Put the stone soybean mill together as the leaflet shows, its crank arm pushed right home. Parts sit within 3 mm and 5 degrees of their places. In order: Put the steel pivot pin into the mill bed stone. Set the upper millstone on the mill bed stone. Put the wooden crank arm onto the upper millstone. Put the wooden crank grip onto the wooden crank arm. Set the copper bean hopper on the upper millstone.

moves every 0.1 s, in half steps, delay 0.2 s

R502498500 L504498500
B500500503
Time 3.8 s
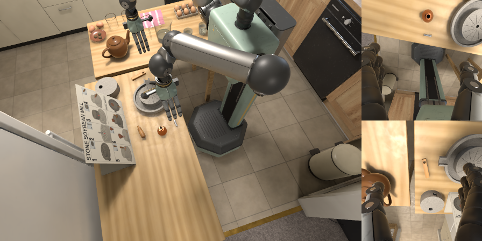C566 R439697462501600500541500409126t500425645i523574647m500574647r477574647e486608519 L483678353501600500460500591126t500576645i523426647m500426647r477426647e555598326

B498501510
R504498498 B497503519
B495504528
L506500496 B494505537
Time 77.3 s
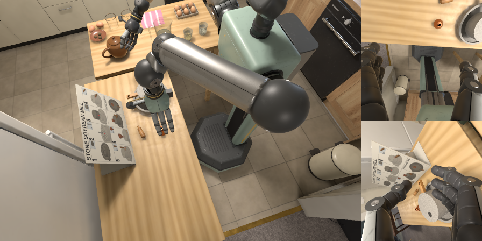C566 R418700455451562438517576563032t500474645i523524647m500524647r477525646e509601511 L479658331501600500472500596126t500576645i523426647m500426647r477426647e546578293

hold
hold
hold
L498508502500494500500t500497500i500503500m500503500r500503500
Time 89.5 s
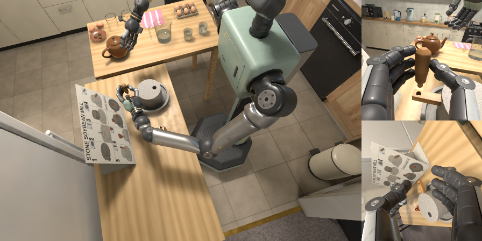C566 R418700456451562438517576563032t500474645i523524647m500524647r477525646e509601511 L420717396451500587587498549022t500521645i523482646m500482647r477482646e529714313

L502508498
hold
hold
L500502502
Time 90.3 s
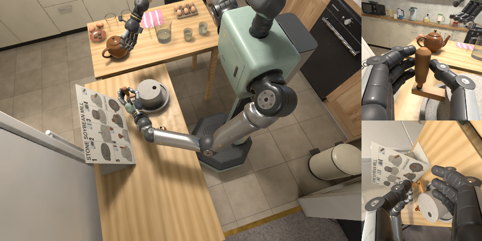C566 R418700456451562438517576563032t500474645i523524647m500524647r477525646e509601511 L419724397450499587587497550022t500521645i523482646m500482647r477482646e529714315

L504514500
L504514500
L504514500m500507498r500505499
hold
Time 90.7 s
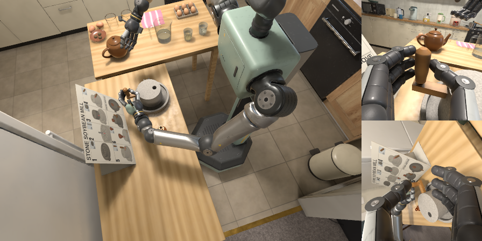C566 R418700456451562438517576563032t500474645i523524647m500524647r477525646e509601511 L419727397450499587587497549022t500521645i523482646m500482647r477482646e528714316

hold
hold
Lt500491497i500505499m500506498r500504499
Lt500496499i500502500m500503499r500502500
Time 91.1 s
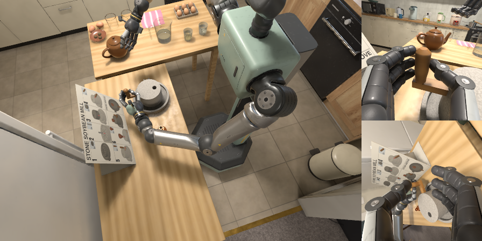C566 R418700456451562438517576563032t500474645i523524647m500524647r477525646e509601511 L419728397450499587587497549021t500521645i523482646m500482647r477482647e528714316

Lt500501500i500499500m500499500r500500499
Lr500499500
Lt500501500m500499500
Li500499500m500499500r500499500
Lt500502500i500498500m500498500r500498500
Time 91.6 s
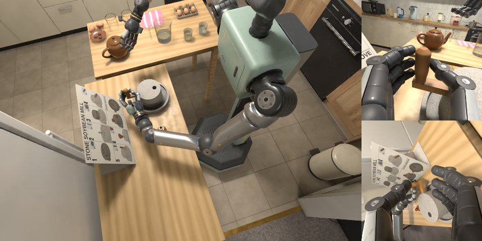C566 R418700456451562438517576563032t500474645i523524647m500524647r477525646e509601511 L419728397450499587587497549025t500523645i523480647m500480647r477481647e528714316

Lt500506500i500494500m500494500r500493500
Lt500507500i500493500m500493500r500492500
Lt500505500r500494500
hold
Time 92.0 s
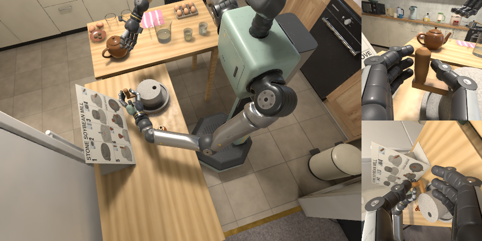C566 R418700456451562438517576563032t500474645i523524647m500524647r477525646e509601511 L419728397450499587587497549036t500528645i523475647m500474647r477474647e528714316

hold
hold
L507494488
L517488475
L526480457
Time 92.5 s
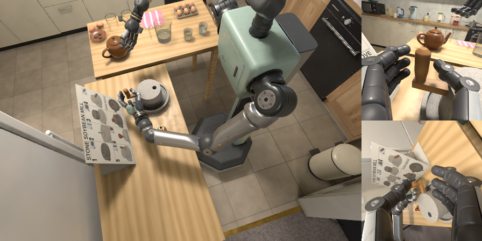C566 R418700456451562438517576563032t500474645i523524647m500524647r477525646e509601511 L420728397451499587587497549039t500529645i523473647m500473647r477473647e529715315

L533474442
L534474444500500502500
L526480459
L515488477
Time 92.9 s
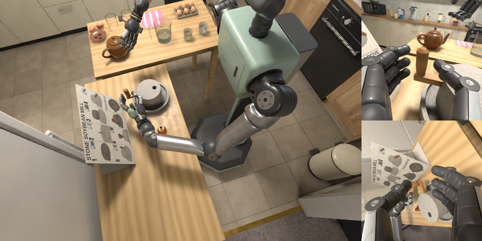C566 R418700455451562438517576563032t500474645i523524647m500524647r477525646e509601511 L426723386450500587587497550039t500529645i523473647m500473647r477473647e536717307

hold
hold
hold
hold
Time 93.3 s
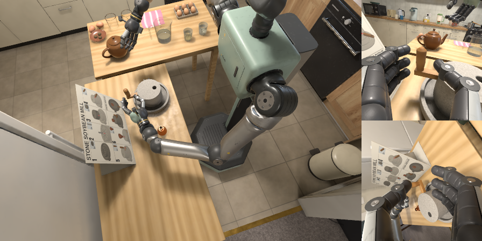C566 R418700456451562438517576563032t500474645i523524647m500524647r477525646e509601511 L427722383450499587587497550039t500529645i523473647m500473647r477473647e538717306

Lt500504502i500493502m500496501r500493501
Lt500517504i500473503m500483503r500473503
Lt500530504i500446495m500467503r500446495
Lt500540499i500438484m500461499r500438484
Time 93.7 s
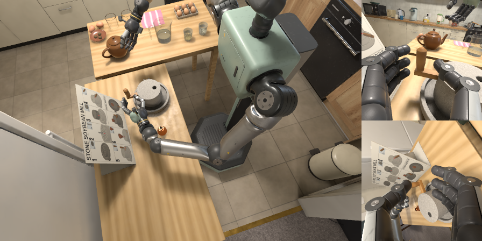C566 R418700456451562438517576563032t500474645i523524647m500524647r477525646e509601511 L427722383450499587587497550043t500531646i523469648m500470648r477469648e538717306

Li500453481m500470496r500453481
Lr500476486
Lt500510497i500490492r500490492
hold
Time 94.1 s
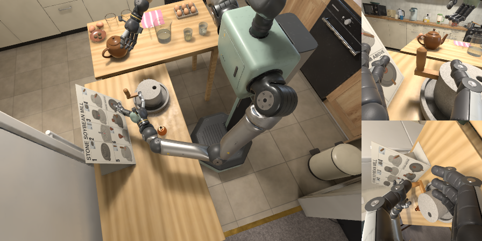C566 R418700456451562438517576563032t500474645i523524647m500524647r477525646e509601511 L427722383450499587587497550121t500568648i523404635m500430648r477404635e538717306

Lm500500499
L506498496496502504500t500498499i500498498m500504500
L510500492490506508500t500493499m500507500
L511500487485510515500t500490499m500509500
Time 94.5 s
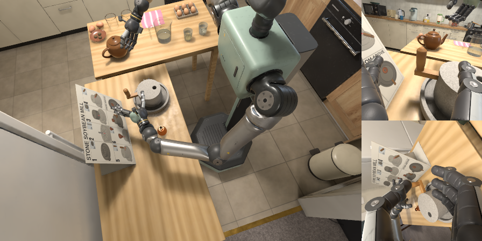C566 R418700456451562438517576563032t500474645i523524647m500524647r477525646e509601511 L428722383451500587587499549126t500574646i523400632m500428647r477398629e538717305

L515500483481512523500t500490499m500510500e482472465
L519500483479514525500t500491500m500511500
L519498481477516525500t500493500m500511500
L519498481475516525500t500493500m500511500
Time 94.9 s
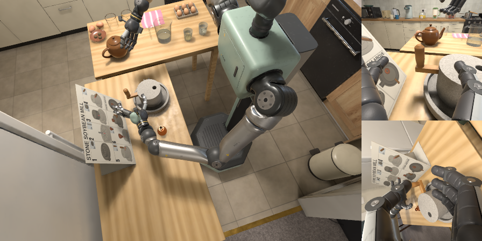C566 R418700456451562438517576563032t500474645i523524647m500524647r477525646e509601511 L430722381457504590589515542107t500564645i523400632m500439647r477398629e535712298

L519500481475514527500t500494500m500511500
L519500483477514527500t500493500m500511500
L519500483477516525500t500493500m500512500
L519500483477516525500t500492500m500512500
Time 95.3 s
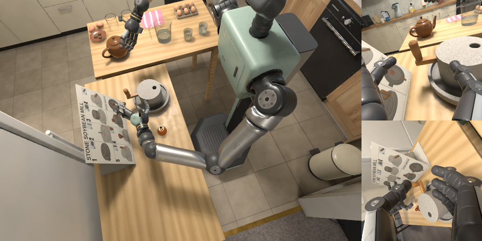C566 R418700456451562438517576563032t500474645i523524647m500524647r477525646e509601511 L434723377465514593588540527086t500556645i523400632m500452647r477398629e533706291

L519500483477516525500t500491500m500512500
L521500485475516525500t500491500m500512500
L521498485475516525500t500491500m500505500
L521500483477516525500t500491500m500505500
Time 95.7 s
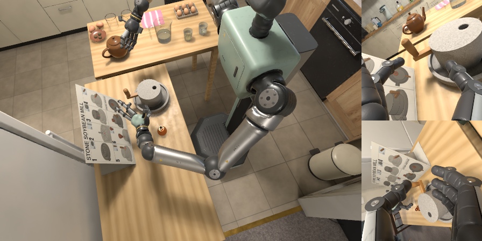C566 R418700456451562438517576563032t500474645i523524647m500524647r477525646e509601511 L438724373473526593579562505061t500547645i523400632m500468647r477398629e531700286

L519500485477516527500t500491500m500504500
L519500485475514527500t500490500
L521500485475516525500t500489500m500502500
L521502485477516525500t500496499m500506499
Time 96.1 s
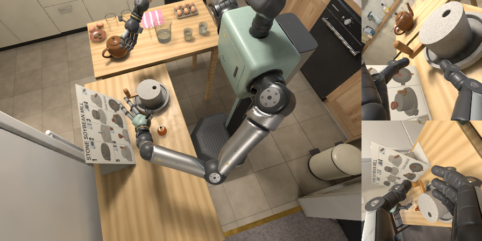C566 R418700456451562438517576563032t500474645i523524647m500524647r477525646e509601511 L442724370477538590564575484046t500537646i523400632m500474647r477398629e530694281

L521500487477516525500m500500499
L521500487475516525500t500497500m500499500
L521500487475516525500t500496500i500496496
L523502487477516525500
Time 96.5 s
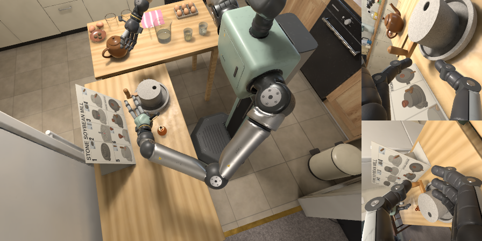C566 R418700456451562438517576563032t500474645i523524647m500524647r477525646e509601511 L446725367480548585548581466038t500532645i523400632m500476646r477398629e531689276

L521502487477516525500
L522502489475516525500
L521500487477514525500
L521500487477514525500
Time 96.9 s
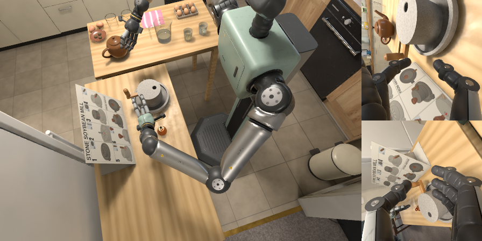C566 R418700456451562438517576563032t500474645i523524647m500524647r477525646e509601511 L451726365479559578527580446036t500528645i523400631m500474647r477398629e532685273

L521502487477516525500
L522502489477516525500
L521502487477516525500
L521502487477516527500
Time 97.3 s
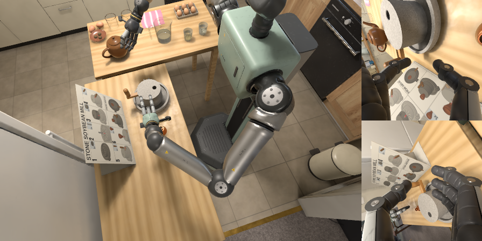C566 R418700456451562438517576563032t500474645i523524647m500524647r477525646e509601511 L455727362475568569505572431036t500528645i523400631m500474647r477398629e534682269

L521502487477516527500
L521504487477516525500e509484486
L521504487477516525500
L521502487477516527500
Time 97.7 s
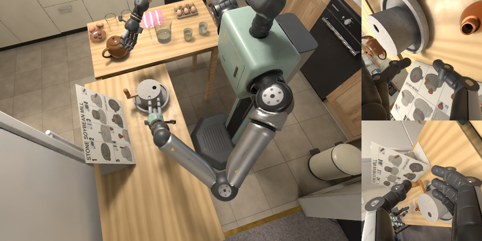C566 R418700456451562438517576563032t500474645i523524647m500524647r477525646e509601511 L459729359468574559480555419036t500528645i523400631m500474647r477398629e537679266

L521502487477516527500
L521504487477516525500
L521504487477516525500
L521504487477516525500
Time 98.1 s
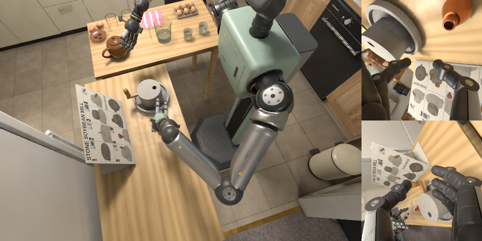C566 R418700456451562438517576563032t500474645i523524647m500524647r477525646e509601511 L463730356460577550460535415036t500528645i523400631m500474647r477398629e540678263

L521506487477516527500
L521518487479516525500
L519536487479514525500
L514544489485510517500
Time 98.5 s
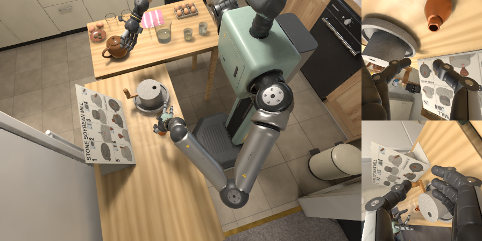C566 R418700456451562438517576563032t500474645i523524647m500524647r477525646e509601511 L467732353450576542445511417036t500528645i523400631m500474647r477398629e546678261

L510546494494504508500
L504532498
L502512500500500500500
L502500500
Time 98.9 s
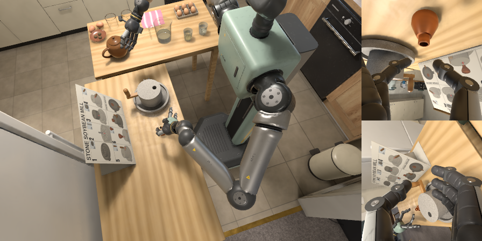C566 R418700455451562438517576563032t500474645i523524647m500524647r477525646e508601511 L469741352446574540441500419036t500528645i523400631m500474647r477398629e551683260

hold
hold
L502508500
L498520500
